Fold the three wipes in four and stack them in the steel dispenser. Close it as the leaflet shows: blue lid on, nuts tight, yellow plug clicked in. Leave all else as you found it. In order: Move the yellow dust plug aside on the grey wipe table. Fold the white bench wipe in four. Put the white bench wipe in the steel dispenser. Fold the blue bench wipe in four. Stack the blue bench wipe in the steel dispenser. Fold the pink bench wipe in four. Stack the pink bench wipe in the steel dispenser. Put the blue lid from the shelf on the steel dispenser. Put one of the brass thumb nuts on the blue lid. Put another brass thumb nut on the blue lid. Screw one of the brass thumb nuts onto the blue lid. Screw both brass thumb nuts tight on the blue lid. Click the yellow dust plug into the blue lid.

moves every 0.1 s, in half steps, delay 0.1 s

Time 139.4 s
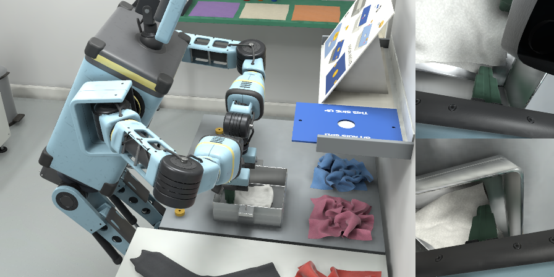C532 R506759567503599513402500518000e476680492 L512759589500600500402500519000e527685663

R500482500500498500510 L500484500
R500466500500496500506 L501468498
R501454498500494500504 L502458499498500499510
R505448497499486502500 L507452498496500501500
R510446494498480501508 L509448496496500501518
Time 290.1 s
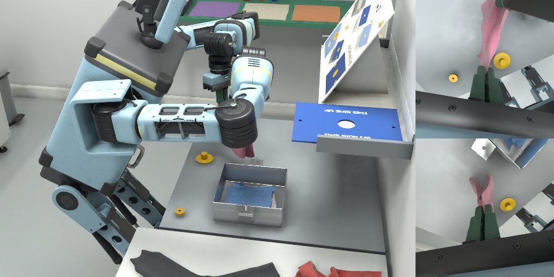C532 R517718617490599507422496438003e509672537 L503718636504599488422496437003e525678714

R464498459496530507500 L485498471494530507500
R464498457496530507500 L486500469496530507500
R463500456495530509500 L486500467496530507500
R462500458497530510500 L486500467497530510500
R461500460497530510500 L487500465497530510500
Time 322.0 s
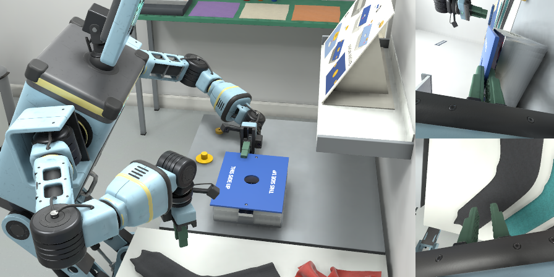C532 R474735503500600500538500408020e421678447 L518739596481499402500600499005e476713702

L500502500
L500502500
L498502499
L498502499
L500502500
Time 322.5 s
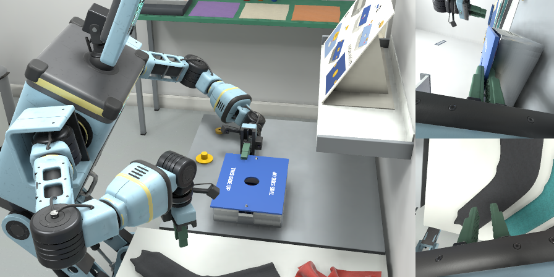C532 R474735503500600500538500408020e421678447 L518741596481499402500600499005e476714701

L500502500
L501502498498500499500
L501502498
L500502500
L498502501
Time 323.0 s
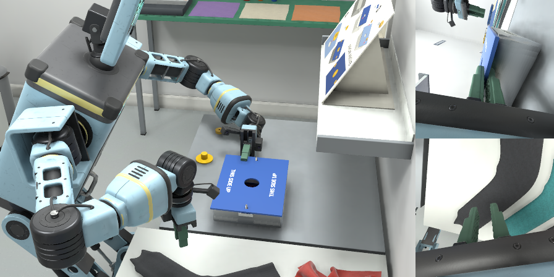C532 R474735503500600500538500407020e421678447 L518742596481500402500600500005e477714701

L500502500
L500502500
L500502500
L500500500
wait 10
L500500500500500500513
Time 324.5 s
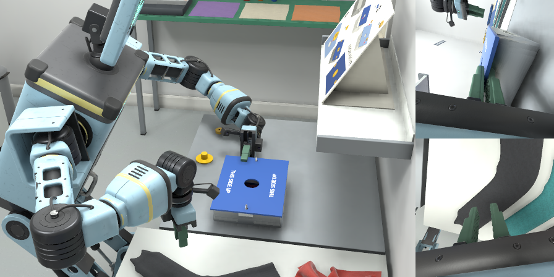C532 R474735503500600500538500408020e421678447 L518743596481500402500600500005e476715701

hold
hold
hold
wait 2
R499500504500498500500 L502500509
R499500510500494500504 L503500519500500500504
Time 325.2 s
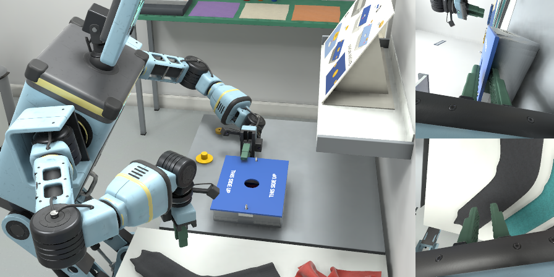C532 R474735503500600500538500408020e421678447 L518743596481500402500600500018e476715701

R499500518500490500500 L506498531
R497500524500488500506 L508496540500500500503
R498500531500486500500 L509496542
R497500532500484500500 L508496540502498501503
R497500532500482500500 L506492537508494500500
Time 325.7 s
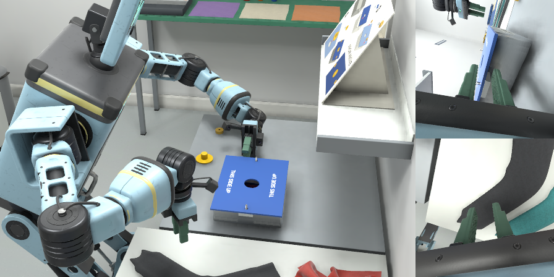C532 R474735509500600500546500411027e425678448 L519742605481500402500600500024e474713704

R497500534500482500504 L505488533513492497500
R498502537500482500500 L504484530519490497500
R498504537500480500500 L503482528523486500505
R496502536500480500500 L505480526525484499500
R497502534500482500504 L503482526528484497503
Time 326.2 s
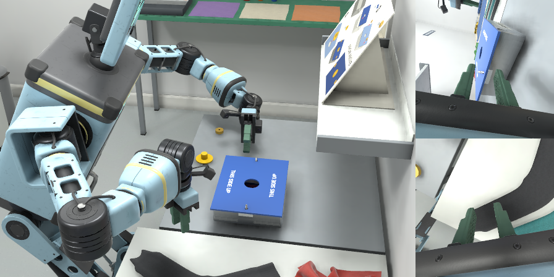C532 R473736518500600500561500421031e434678452 L521738614490514402501599514032e469704714

R498504535500482500500e534494518 L503484528530482498500
R499504533502482501500e532492519 L503488528531480500500
R498502531502482501500 L502494530531482500500e481446522
R496502528500482500503 L501500532531482502503
R498504529500484500500 L501500534529482502500
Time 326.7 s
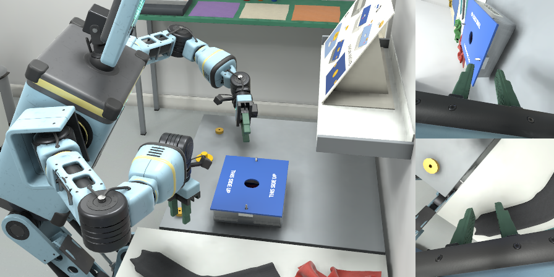C532 R472736528500600500574500433035e442676456 L522735622506541409497591541035e463691722

R498506529500484500500 L497504532528482504500
R499502527500484500500 L497500534528484504500
R497504526500484500503 L494500536526484505500
R497504524500486500500 L492502537526484505500
R497504524500486500500 L492502537523484507504
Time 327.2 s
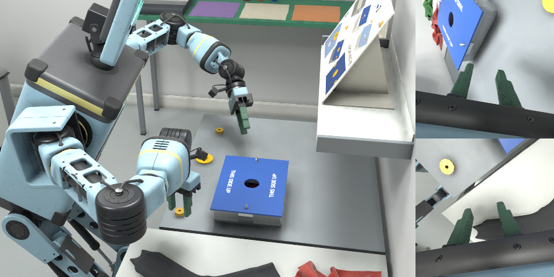C532 R471738536500600500585500447041e451677462 L521735632520565427485576563038e457680726

R499504525500486500500 L490502537523484508500
R499504525500488500500 L487502538523484508500
R498504522500488500500 L487502538521482508500
R498506522502488501504 L488502536519482507500
R498506522502488501500 L486502534518482509500
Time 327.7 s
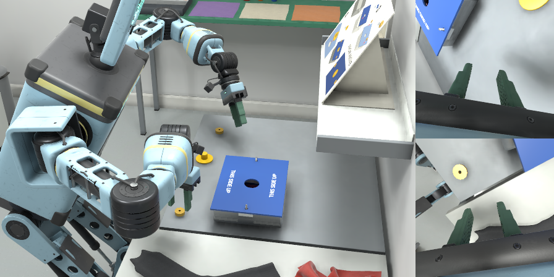C532 R471739542500600500590500457041e456677466 L518735642525579444471561573042e452678728

R498506520500488500500 L484502533518484511503
R499506518500488500500 L487502532516482511500
R499506518500488500500 L486502529515482513500
R497506518500488500500 L484502529515482513500
R497508518500488500500 L486502527513480512500
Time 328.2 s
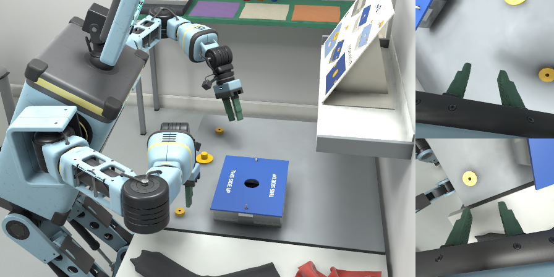C532 R471740547500600500594500467045e461678471 L514736651525589461453546575045e450677730

R499508516500488500500 L484506527513478514500
R499508516500488500500 L485510525513478514500
R500508515500488500500e510504509 L485512525511480513500e502490499
R500510515500488500500e511502512 L483514524511478513500
R498510514500488500500e511500512 L483516522511476513500
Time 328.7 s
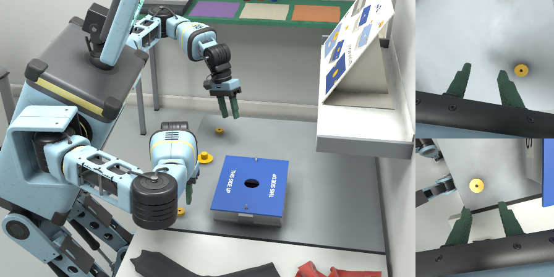C532 R470743552500600500598500480045e465680476 L510738659519596478432529567045e450676729

R498510514500488500500 L483520522511476513500
R500510515501488498500 L483518522509478513500
R499512512500488500500 L481522522509478513500
R499512512500488500500 L480524519510476515500
R499512512500488500500 L480524519510476515500
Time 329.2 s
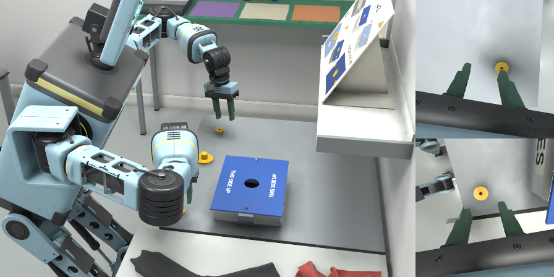C532 R470745555500600500599500490045e468681479 L505743664511599489417515553045e450676729

R499514510500490500500 L482522518509478513500e511496497
R500512508500490500500 L484520514509480511500e509496496
R500508506500492500500 L487516511506486508500e509498496
R499506502500496500500 L490512507505492505500
L497504503501496502500
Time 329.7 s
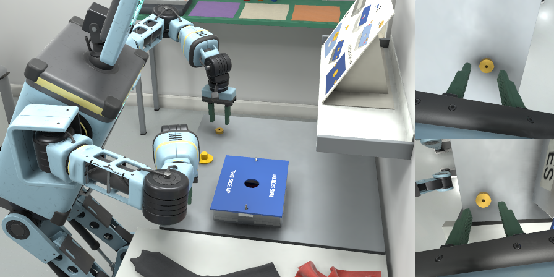C532 R470749558500600500600500499045e469683481 L501748669501600499407501537045e453676728

hold
L500500500500500500500
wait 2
R499502502 L500502500
R499506502 L500506500
R499510502500498500500 L499510502
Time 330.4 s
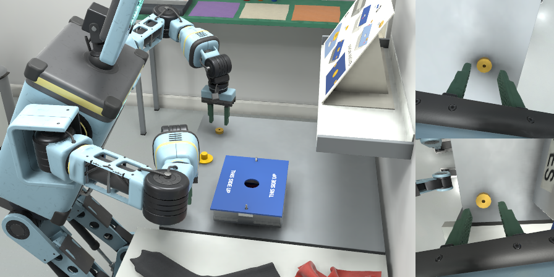C532 R470749558500600500600500500045e470683482 L500749669500600500406500535045e453676728

R499512502 L499510504
R499512502500500500497 L501510504500500500497
R499512502 L501510502
R500512500 L499512502
R500510500 L499512502
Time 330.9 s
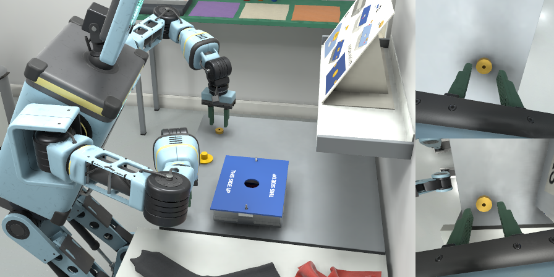C532 R470752559500600500600500501042e470685482 L500752670500600500406500535042e453677728

R499510502 L499512502
R499512502 L500510500502500501500
R500512500 L500510500
R502510501 L500510500
R500510500 L500512500e497510503
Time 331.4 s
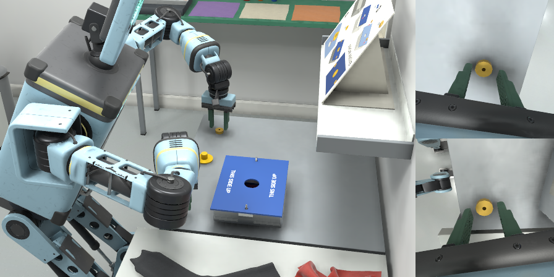C532 R469755559500600500600500501042e470687483 L500755670500600500406500535042e454677728

R500512500 L500512500
R500512500 L500510500
R500510500 L500508500
R500510500 L500510500
R500508500 L500508500
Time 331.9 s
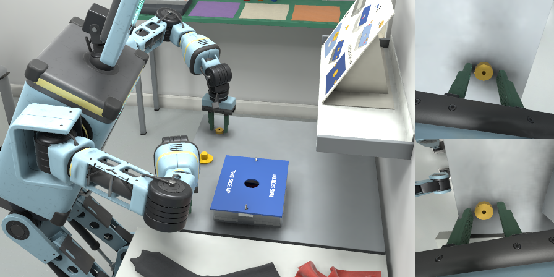C532 R470758559500600500600500501042e470689483 L500758670500600501406499535042e454679728

L500504500
hold
hold
R500500500502500501494 L502500501500500500494
hold
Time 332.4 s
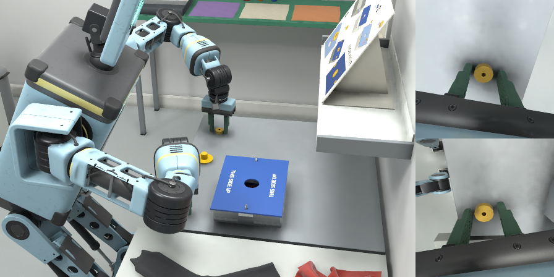C532 R470759559500600500600500501041e470690483 L500759670500600500406500535041e454679727

R500500500500500500493 L502500501500500500493
hold
R502500501500500500493 L500500500500500500493
hold
R500500500500500500493 L500500500500500500493
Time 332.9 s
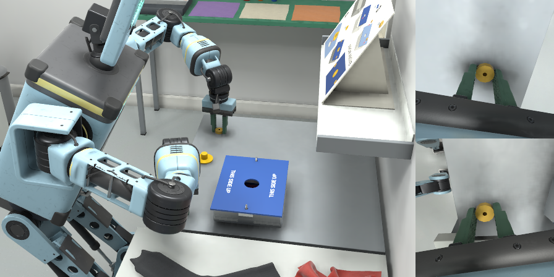C532 R470759559500600501600500501028e470690482 L500759670500600500406500535028e455679727

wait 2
R501490498 L501490496
R503478497500498500500 L504478493
R505462495e499470496 L506464487
R508452494498498499500 L507454481498502499500
R512450493 L511450476
